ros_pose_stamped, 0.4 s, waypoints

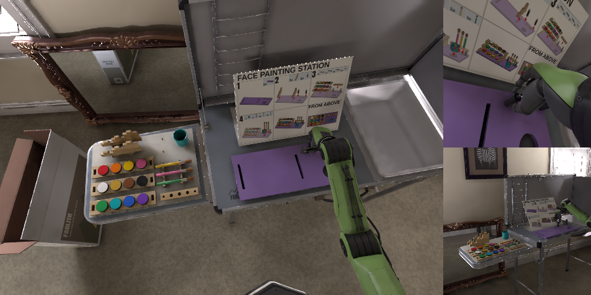R 669 -408 855, 0 0 -100, 78 -63 0, 11, tips 8 29 124, 22 64 125, 6 45 69, -10 42 61. Base. Camera 480 49 1691, 37 -17 -91, -46 -89 -2
pose: {position: {x: 0.6691, y: -0.4082, z: 0.8552}, orientation: {x: -0.903, y: -0.430, z: 0.001, w: 0.001}}
gripper: {position: 0.0110}
thumb: {thumb_x: 0.0079, thumb_y: 0.0285, thumb_z: 0.1238}
index: {index_x: 0.0224, index_y: 0.0641, index_z: 0.1248}
middle: {middle_x: 0.0063, middle_y: 0.0449, middle_z: 0.0694}
ring: {ring_x: -0.0103, ring_y: 0.0420, ring_z: 0.0615}
base: {forward: 0.0000, left: 0.0000, turn_left: 0.000}

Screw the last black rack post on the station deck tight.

pose: {position: {x: 0.6691, y: -0.4083, z: 0.8552}, orientation: {x: -0.903, y: -0.430, z: 0.002, w: 0.001}}
gripper: {position: 0.0000}
thumb: {thumb_x: 0.0114, thumb_y: 0.0464, thumb_z: 0.1220}
index: {index_x: 0.0225, index_y: 0.0462, index_z: 0.1207}
middle: {middle_x: 0.0063, middle_y: 0.0448, middle_z: 0.0695}
ring: {ring_x: -0.0103, ring_y: 0.0419, ring_z: 0.0611}
